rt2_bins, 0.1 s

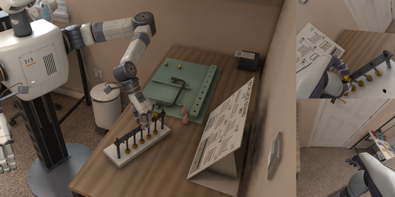R 443 -298 241, 0 0 -100, 91 -41 0, 96, tips 15 -12 123, 21 106 124, 4 106 125, -13 107 122, -28 104 102. L 574 151 140, 0 0 -100, -100 8 0, 20, tips 15 -30 124, 24 -64 125, 7 -65 125, -10 -41 62, -22 -41 56. Base. Camera 1135 -402 897, -54 57 -62, 73 68 -1

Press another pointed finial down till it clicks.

0 128 128 128 128 128 128 0 128 128 128 128 128 128 128 128 128 128 128 128 128 128 128 128 128 133 128 128 128 201 128 128 128 128 128 128 128 128 128 128 128 128 128 128 128 128 128 128
